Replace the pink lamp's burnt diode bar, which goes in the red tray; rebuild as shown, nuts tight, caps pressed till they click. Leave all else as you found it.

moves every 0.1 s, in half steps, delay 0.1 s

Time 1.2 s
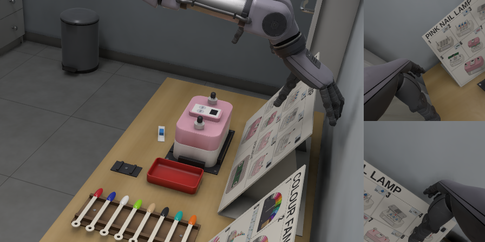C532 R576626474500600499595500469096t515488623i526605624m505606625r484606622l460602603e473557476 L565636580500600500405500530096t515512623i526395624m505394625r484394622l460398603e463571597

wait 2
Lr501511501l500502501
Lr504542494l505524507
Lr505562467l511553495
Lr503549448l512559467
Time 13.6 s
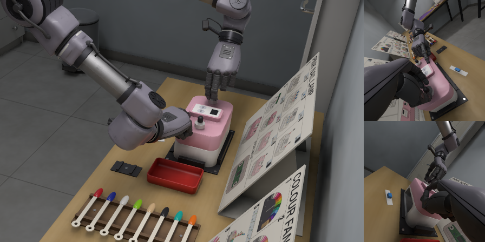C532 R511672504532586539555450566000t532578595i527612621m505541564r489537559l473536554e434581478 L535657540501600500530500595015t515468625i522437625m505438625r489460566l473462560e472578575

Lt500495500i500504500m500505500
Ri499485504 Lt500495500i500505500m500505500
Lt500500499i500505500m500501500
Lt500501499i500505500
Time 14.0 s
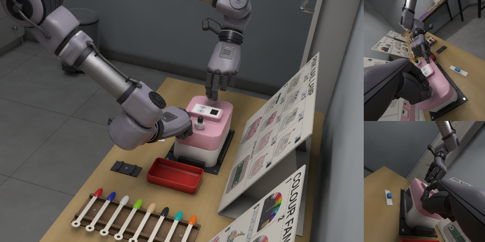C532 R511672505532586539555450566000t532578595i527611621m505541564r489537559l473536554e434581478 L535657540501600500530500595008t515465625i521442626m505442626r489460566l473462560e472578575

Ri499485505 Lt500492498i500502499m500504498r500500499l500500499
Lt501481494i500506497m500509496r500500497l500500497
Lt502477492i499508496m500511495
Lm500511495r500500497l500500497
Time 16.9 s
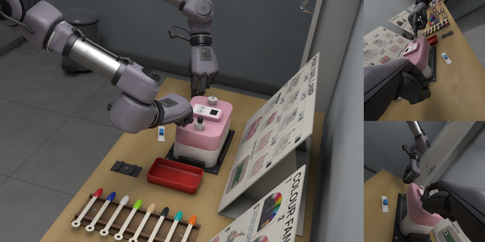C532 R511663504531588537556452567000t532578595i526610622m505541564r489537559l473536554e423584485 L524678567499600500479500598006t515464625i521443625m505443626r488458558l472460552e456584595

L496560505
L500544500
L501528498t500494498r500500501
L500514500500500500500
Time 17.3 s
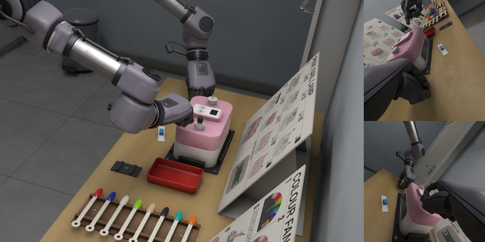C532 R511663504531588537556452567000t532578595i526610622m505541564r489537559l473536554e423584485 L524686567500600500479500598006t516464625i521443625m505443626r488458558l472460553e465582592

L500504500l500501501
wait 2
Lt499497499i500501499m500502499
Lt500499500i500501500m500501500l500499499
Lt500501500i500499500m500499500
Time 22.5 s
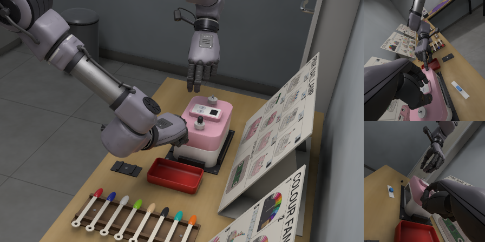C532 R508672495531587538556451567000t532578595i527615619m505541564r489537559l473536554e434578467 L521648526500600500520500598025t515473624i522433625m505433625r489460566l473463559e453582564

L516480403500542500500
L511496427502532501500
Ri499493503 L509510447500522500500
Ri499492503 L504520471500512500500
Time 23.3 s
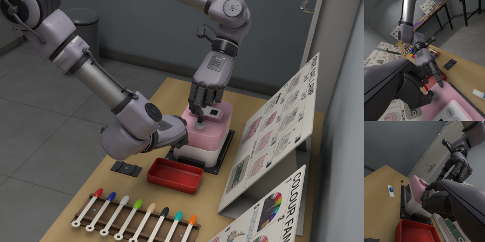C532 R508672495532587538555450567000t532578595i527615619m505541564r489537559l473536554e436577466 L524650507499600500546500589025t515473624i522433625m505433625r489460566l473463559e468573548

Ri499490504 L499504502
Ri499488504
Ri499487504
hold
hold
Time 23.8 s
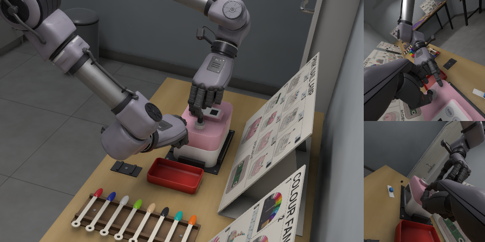C532 R508672495532586539555450567000t532578595i527612620m505541564r489537559l473536554e436577466 L524651508499600500546500589025t515473624i522433625m505433625r489460566l473463559e468573548

Ri499488504
hold
Ri499487505
hold
Ri499486505
Ri498485505
Ri498484505
hold
Ri498484505
Ri498483505 L500502500
L501512498
L502522497
Ri498483505 L500526497
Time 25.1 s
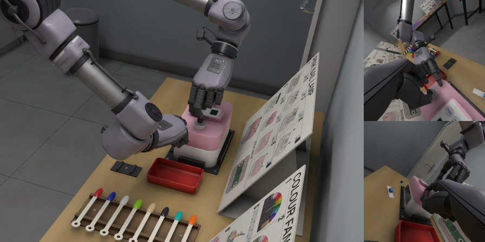C532 R508672496532586539555449567000t532578595i527612621m505541564r489537559l473536554e436577466 L525653507499600500546500589025t515473624i522433625m505433625r489460566l473463559e470572548

L500524500
Ri498482505 L500516500
hold
hold
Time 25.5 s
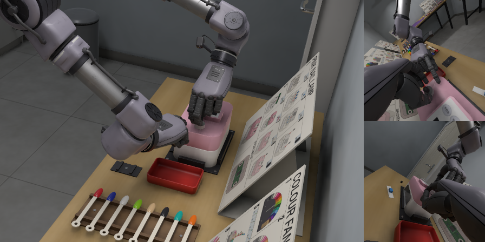C532 R509672496532586539555449567000t532578595i527611621m505541564r489537559l473536554e436577466 L525657507499600500546500589025t515473624i522433625m505433625r489460566l473463559e473570547

hold
Ri498482505 Li500501500m500501500
Lt500496500i500505500m500504500
Ri498481504
Li500505500m500504500
Lt500497500i500505500m500504500
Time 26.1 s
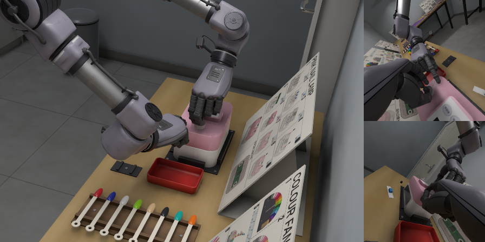C532 R509672496532586539555449566000t532578595i526610621m505541564r489537559l473536554e436577466 L525657507499600500546500589017t515470624i522438625m505437625r489460566l473463559e472571547

Lt500497500i500505500m500504500
Ri498482505 Lt500497500i500505500m500504500
Lt500497501i499505500m500504501
Lt500497500i500500499m500504500
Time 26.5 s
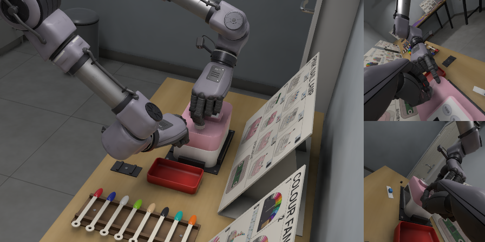C532 R509672496532586539555449566000t532578595i526610621m505541564r489537559l473536554e436577466 L525657507499600500546500589010t515467624i521442626m505441625r489460566l473463559e472571547

Lt500495500i500499499
Lt501490497i499507498m500504498r500500499l500500499
Lt502483494i499513497m500508496r500500497l500500497
hold
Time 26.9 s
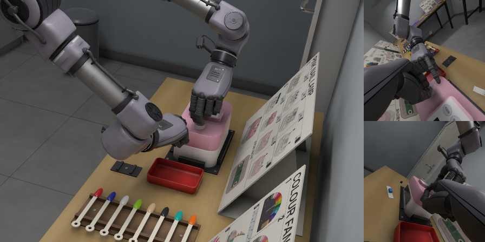C532 R509672496532586539555449566000t532578595i526610621m505541564r489537559l473536554e436577466 L525657507499600500546500589006t515464624i521443626m505443625r489460565l473463558e472571547

L500496500t502482493i499512496m500509495r500500497l500500497
L500490500r500500497l500500498
L500486500t502481492i499512495m500510495l500500498
L498484499t502480492m500510495r500500497l500500498
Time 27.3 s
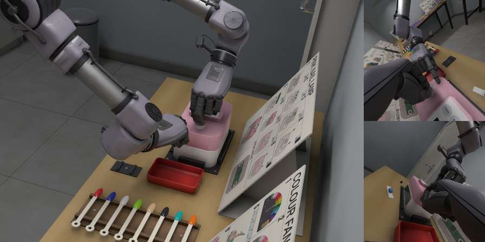C532 R509672496532586539555449566000t532578595i526610621m505541564r489537559l473536554e436577466 L525655507499600500546500589004t515464624i521444626m505443625r489460561l473463555e471571548

L498480499t502482493m500509495l500499498
L498476499i499510496m500509496r500499497l500499498
L500484500l500499498
Lr500499498
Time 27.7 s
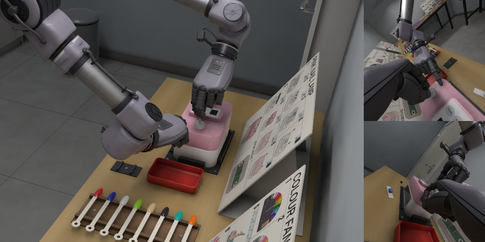C532 R509672496532586539555449566000t532578595i526610621m505541564r489537559l473536554e436577466 L525651507500600500546500589004t515464624i521445625m505444625r488459558l473462553e468573548

hold
Lr500499499l500499499
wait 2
R495500496 L496490502t501487495i499508497m500507497r500499499l500499500
R495484496 L492482504t500490497i500506498m500505498
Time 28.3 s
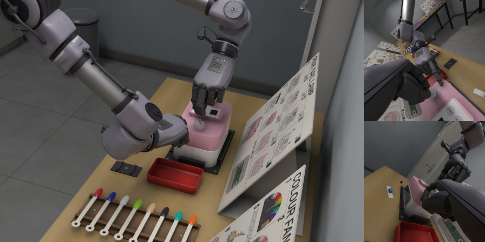C532 R509671496532586539555449567000t532578595i526610621m505541564r489537559l473536554e433578467 L525651507499600500546500589005t515464624i521445626m505444625r488458556l472460551e468573548

R490462493 L479490515500494500500t500492497i500505498m500504498
R485444487496504502500i499487503 L470502525500488500500t500493498i500504498m500503498
R469434471499510502500i500504500 L452520542500484500500t501494499i500503499m500502499r500500501
R452432453500516500500i501513497 L439538554500480500500t501495499l500500501
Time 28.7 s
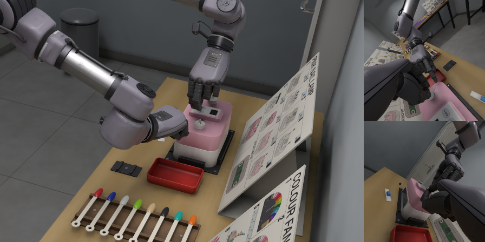C532 R505660492532587536558452566000t532578595i525592626m505541564r489537559l473536554e414584475 L518650513500600500539500592006t515466624i521444625m505443625r488457555l472460551e457579552

R442434443500518500500i501514496 L431552558500478500500r500501502l500501501
R440432439500518500500 L431560561500476500500t501496499i500503499r500501502l500501502
R443432439500518500500i501507498 L435564559500476500500m500502499r500501502
R443434439500520500500 L436568558500478500500r500501502
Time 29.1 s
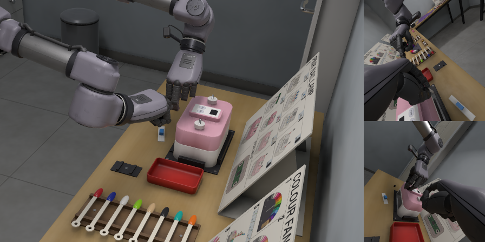C532 R494647480536588532565452559000t532578595i526606623m505541564r489537559l473536554e391585474 L505661525500600500524500597007t515466625i521444626m505443625r488458558l472461553e440585563

R441434438501520498500 L437572556500478500500l500501501
R440430437501518498500 L437574556500478500500r500500501
R441432438500518500500 L452570542501484498500r500500501l500500501
R441430438500518500500 L470568528501488498500
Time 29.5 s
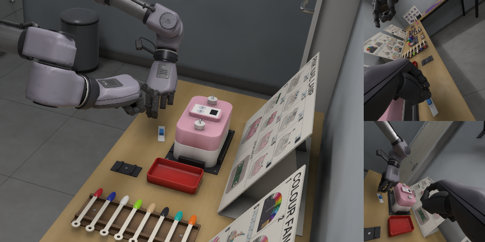C532 R480631465540588526574452548000t532578595i526610622m505541564r489537559l473536554e371581465 L491678537499600500507500600007t515466625i521444626m505443625r488459560l473461554e430586572

R448436443501518498500 L486554512t500494498
R451440448501516498500 L495536504r500500499
R464456464500512500500 L500516500l500500499
R475470477500508500500 Lt500496499
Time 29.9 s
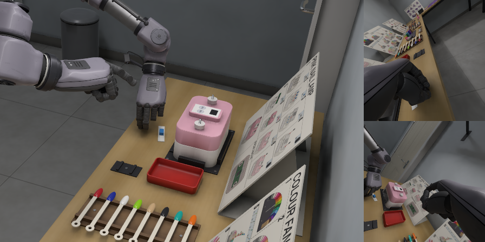C532 R470619454543588521579452539000t532578595i526610622m505541564r489537559l473536554e355572451 L489686539500600500505500600007t515466624i521444625m505443625r488459559l473461554e434586573

R488486489 Lr500500501l500501500
L500502500l500500501
Lt501495498
hold
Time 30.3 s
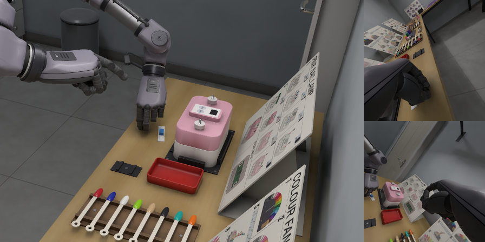C532 R469617452544588521579452538000t532578595i526610622m505541564r489537559l473536554e352569447 L489686539500600500505500600007t515466624i521444625m505443625r488459560l473461554e434586573

Lt501495499r500500499l500500499
Lt500498500i500501500m500501500
Lt500500501i500499500m500499500r500500501l500501500
Lt500501500r500500501l500500501
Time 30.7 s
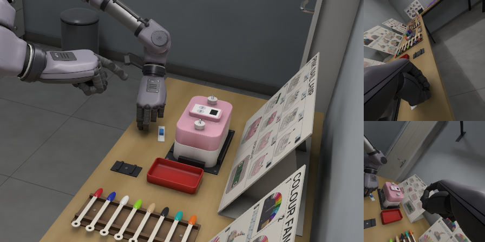C532 R469617452544588521579452538000t532578595i526610622m505541564r489537559l473536554e352569448 L489686539500600500505500600007t515466624i521444626m505442625r488459560l473461554e434586573

Li500499500m500499500
Lt500502500i500499500m500499500
Lt500504500i500497500m500497500
Lt500508500i501491500m500493500r500500501l500500501
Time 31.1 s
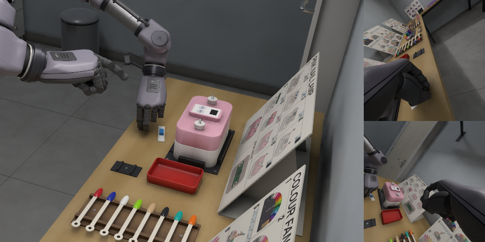C532 R469617452544588521579452538000t532578595i526610622m505541564r489537559l473536554e352569448 L489686539500600500505500600009t515467624i521443625m505441625r488459560l473461555e434586573

Lt500511500i501487500m500492500r500501503l500501503
Lt500511500i501487500r500501504l500501503
Lt500508500i501490500m500496500r500501504l500501503
hold
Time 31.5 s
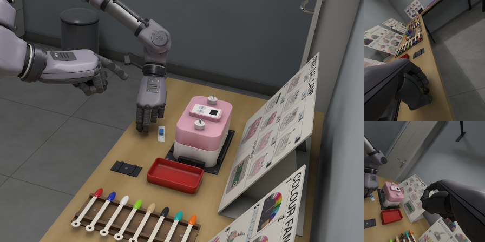C532 R469617452544588521579452538000t532578595i526610622m505541564r489537559l473536554e352569448 L489687539500600500505500600030t515477624i523430625m505433625r489460564l473462558e434586573

Lt500498500i500500501m500499500r500500502l500500502
Lt500495500i500503500
Li500504500
Lt500499500i500501500m500501500
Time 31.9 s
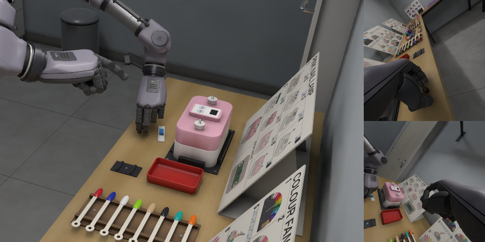C532 R469617452544588521579452538000t532578595i526610622m505541564r489537559l473536554e352569448 L489686539500600500505500600030t515476624i523429625m505432625r489460566l473462560e434586573

Lt500496500i500503500m500503500r500500497l500500498
hold
Lt500496499r500500497l500500497
L499494502t500497499i500504499r500500497
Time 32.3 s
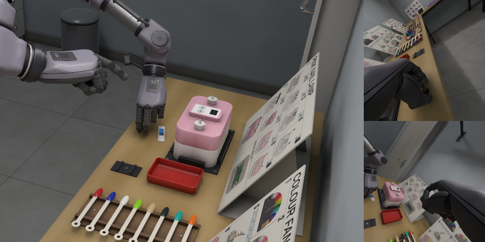C532 R469617452544588521579452538000t532578595i526610622m505541564r489537559l473536554e352569448 L489686539500600500505500600023t515472624i522431625m505435625r489460563l473462558e434586573

L499484502t500502501i500502500m500498500r500500502l500500502
L500466500r500500504
L501448498
L501428498t500501500
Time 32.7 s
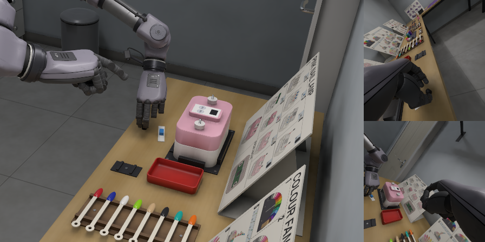C532 R469617452544588521579452538000t532578595i526610622m505541564r489537559l473536554e352569447 L489677539500600500505500600025t515474625i522433625m505433625r489460566l473462559e428586574

L500416500
L500420500
L500428500
L500450500
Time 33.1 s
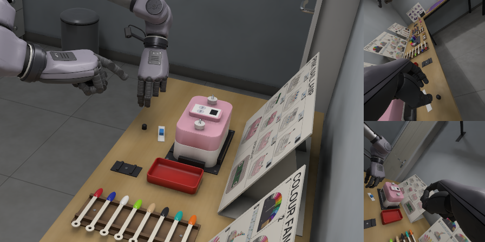C532 R469617452544588521579452538000t532578595i526610622m505541564r489537559l473536554e352569447 L489662539500600500505500600026t515474624i522433625m505433625r489460566l473462560e420585575

L500468500
L501484498
hold
L500500500
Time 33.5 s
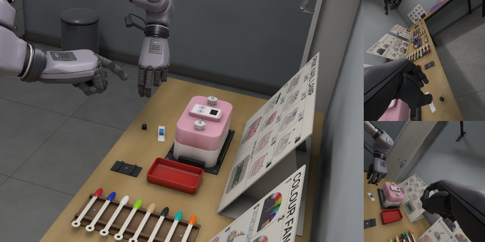C532 R469617452544588521579452538000t532578595i526610622m505541564r489537559l473536554e352569447 L489658539500600500505500600026t515474624i522433625m505433625r489460566l473462560e419585575

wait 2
B502496500
B507488500
B514477500
B520466500
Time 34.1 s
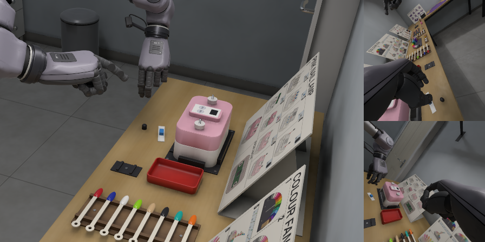C532 R470617449544588521579452537000t532578595i526610622m505541564r489537559l473536554e354569442 L490658536500600500505500600026t515474624i522433625m505433625r489460566l473462560e420585570

B525458500
B529451499
B531448499
B533444500
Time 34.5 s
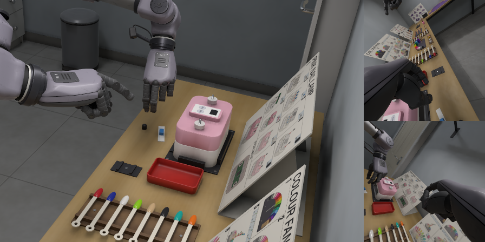C532 R475617424544588520579452537000t532578595i526610622m505541564r489537559l473536554e359569419 L496658511500600500505500600026t515474624i522433625m505433625r489460566l473462560e425585547

B533444500
B531446500
B529449499
B526455499
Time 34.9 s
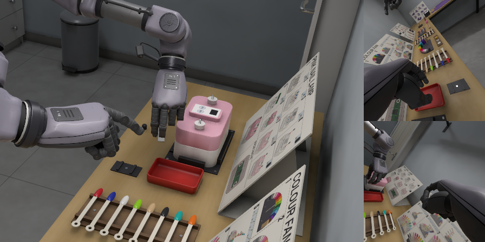C532 R481617397544588520579452537000t532578595i526610622m505541564r489537559l473536554e365569392 L502658483500600500505500600026t515474624i522433625m505433625r489460566l473462560e431585520

B522464500
B517473500
B510483500
hold
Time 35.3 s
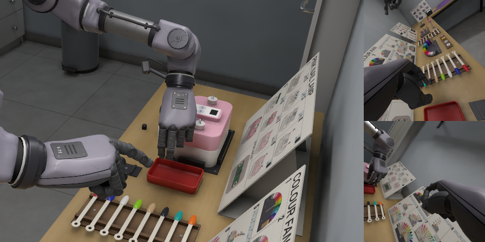C532 R485617383544588520579452537000t532578595i526610622m505541564r489537559l473536554e368569378 L505658469500600500505500600026t515474624i522433625m505433625r489460566l473462560e435585506

hold
hold
hold
hold
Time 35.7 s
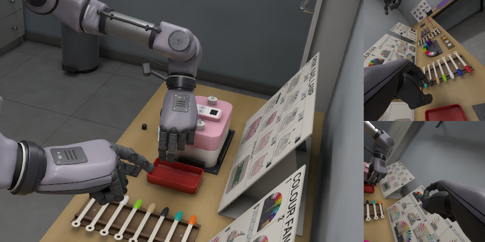C532 R484617383544588520579452537000t532578595i526610622m505541564r489537559l473536554e368569378 L505658469500600500505500600026t515474624i522433625m505433625r489460566l473462560e435585506

hold
hold
L502486504t500503500i500497500m500497500
L506474512500502500500
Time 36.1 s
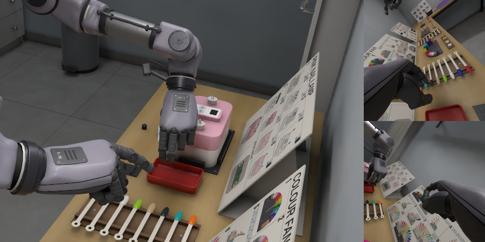C532 R484617383544588520579452537000t532578595i526610622m505541564r489537559l473536554e368569378 L505657469500600500505500600027t515474624i522432625m505432625r489460566l473462560e434585506

L514474535500506500500
L524478559500510500500
L536482583500514500500
L543488598500518500500
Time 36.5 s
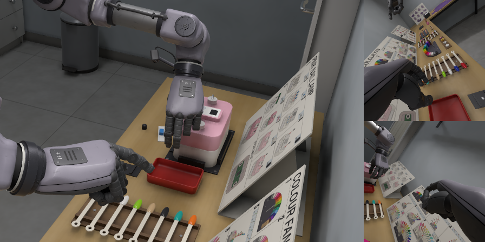C532 R484617383544588520579452537000t532578595i526610622m505541564r489537559l473536554e368569378 L510652481500600500512500599031t515477624i523430625m505430625r489460566l473462560e440584519

L546490604500518500500
L545490606499518502500
L544490603499518502500
L545490601500518500500
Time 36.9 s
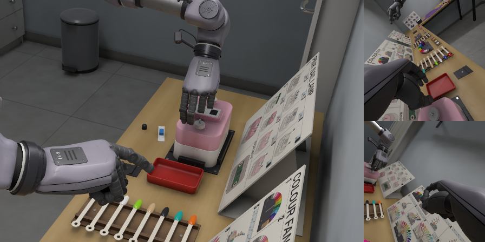C532 R484617383544588521579452537000t532578595i526610622m505541564r489537559l473536554e368569378 L520650504500600500526500597031t515477624i523430625m505430625r489460566l473462560e454579539

L545490601500518500500
L544490600500518500500
L542490602500518500500
L542494596502518501500
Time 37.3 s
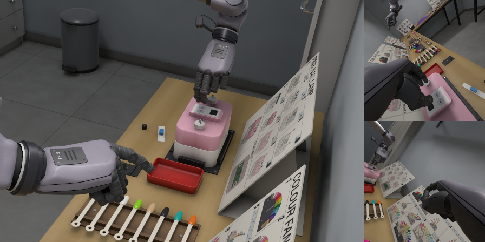C532 R484617383544588520579452537000t532578595i526610622m505541564r489537559l473536554e368569378 L529647526500600500539500592031t515477624i523430625m505430625r489460566l473462560e467571549

L534504576502514501500
L525514555501510498500
L513526534501506498500
L505530513
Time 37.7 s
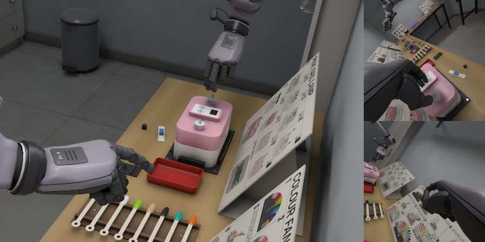C532 R484617383544588520579452537000t532578595i526610622m505541564r489537559l473536554e368569378 L535651539500600499546501589032t515477624i523430625m505430625r489460566l473462560e478569547

L500524503
L500512500
L500506500
hold
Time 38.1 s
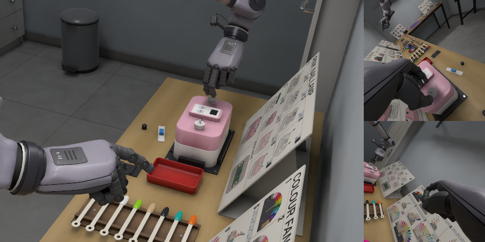C532 R484617383544588520579452537000t532578595i526610622m505541564r489537559l473536554e368569378 L535654539500600500546500589032t515477624i523430625m505430625r489460566l473462560e480569545

hold
hold
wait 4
L500504500500508500500
L500508503500520500500
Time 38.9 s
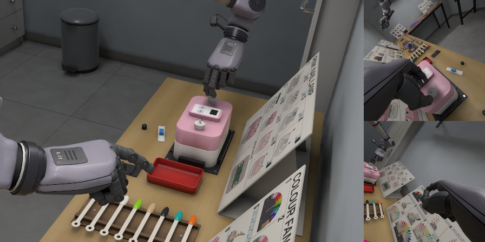C532 R484617383544588520579452537000t532578595i526610622m505541564r489537559l473536554e368569378 L535654539500600500548500588032t515477624i523430625m505430625r489460566l473462560e481570544

L500516503502538501500
L499522502502554501500
L501522498500564500500
L501522498500568500500
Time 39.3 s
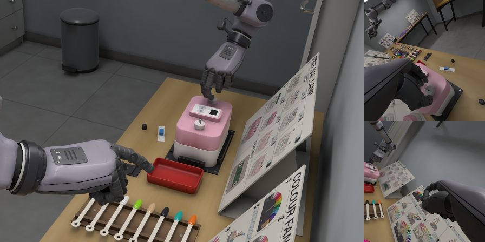C532 R484617383544588520579452537000t532578595i526610622m505541564r489537559l473536554e368569378 L535658540500600500576500564032t515477624i523430625m505430625r489460566l473462560e491569533

L501516498502554501500
L500512497502536501500
L499512502502520501500
L500512500
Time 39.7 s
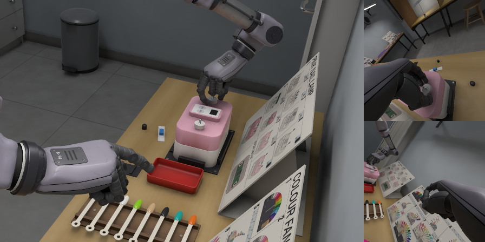C532 R484617383544588520579452537000t532578595i526610622m505541564r489537559l473536554e368569378 L535661540500600499592500539031t515477624i523430625m505430625r489460566l473462560e500566523

hold
L497506498
hold
Lt500503501
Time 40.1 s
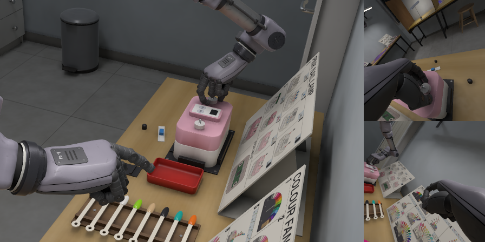C532 R485617383544588520579452537000t532578595i526610622m505541564r489537559l473536554e368569378 L535662540500600500592500539030t515475624i523429625m505430625r489460566l473462560e504563521

L497506498500500500500t500500501i500501500m500501500
L497504498t500496500i500505500m500504500e487510505
L494500498e472522512
Lt499496500i500499500m500505500e479514509
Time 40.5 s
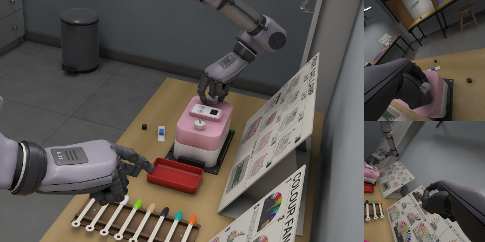C532 R485617383544588520579452537000t532578595i526610622m505541564r489537559l473536554e368570378 L536661540500600500592500539026t515473624i522431625m505432625r489460566l473462560e501566522

L497500498500498500500t500496500i500498500m500499500
Lt500497499i500503499m500501499
L498500499500496500500t501488496i499509498m500506497r500500497l500500498
L497500500500482500500t502479493i499513497m500511496
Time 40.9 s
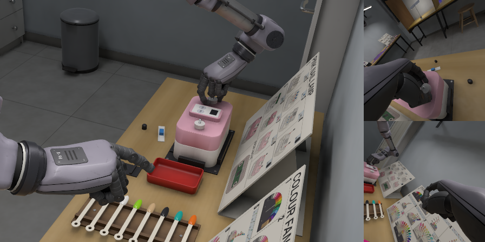C532 R485617383544588520579452537000t532578595i526610622m505541564r489537559l473536554e368570378 L535661540500600501592500540020t515470624i522434625m505435624r489460566l473462559e500567523

L499500502500464500500t502478492i499512497m500511496r500500497l500500497
L499500502500440500500t503477492r500500497
L500500500498418499500t504475490i499512496m500511496r500500497l500500498
L497500500498404499500i499513496r500500497l500500498
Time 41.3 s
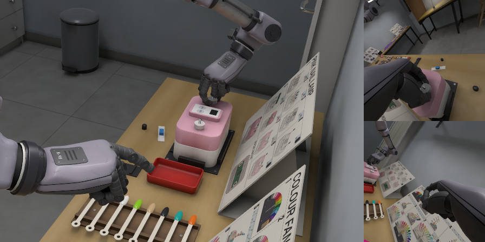C532 R485617383544588521579452537000t532578595i526610622m505541564r489537559l473536554e368569378 L535662540500600501567499574018t514469624i522435625m505436624r489460561l473462556e493568532

L497500500498394499500t504475490r500500497l500500498
L497500500498394499500m500512496l500499498
L497500500498396499500r500499497l500499498
L498500499500394497500
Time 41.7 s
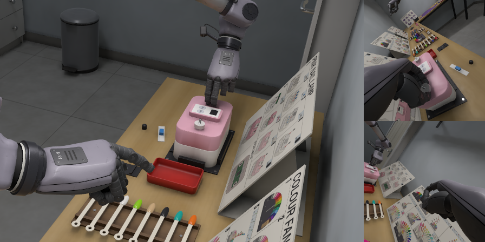C532 R484617383544588521579452537000t532578595i526610622m505541564r489537559l473536554e368569378 L535661540499600501496499600018t514468623i522435625m505436625r488459558l473461553e471570550

L498500499500394497500m500512495l500499498
L498502499500400497500r500498499
L498502499500408497500
L498502499500414497500
